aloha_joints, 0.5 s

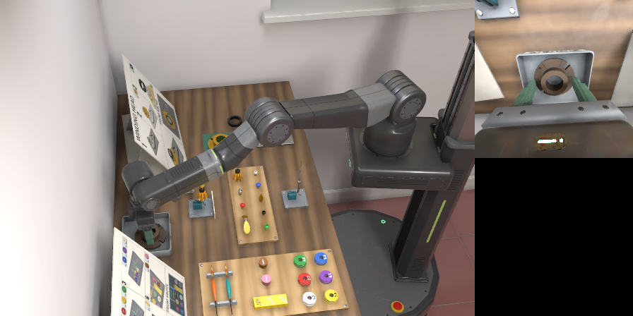R joints -29 87 14 0 79 17, 771 314 41, 0 0 -100, -21 98 0, 74. Torso joints 528. Camera 466 1254 1341, 4 -69 -72, -100 -5 0
[-0.498, 1.518, 0.236, 0.002, 1.386, 0.290, 0.67, 0.528]

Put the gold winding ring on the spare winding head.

[-0.489, 1.188, 0.618, 0.001, 1.333, 0.250, 0.74, 0.528]
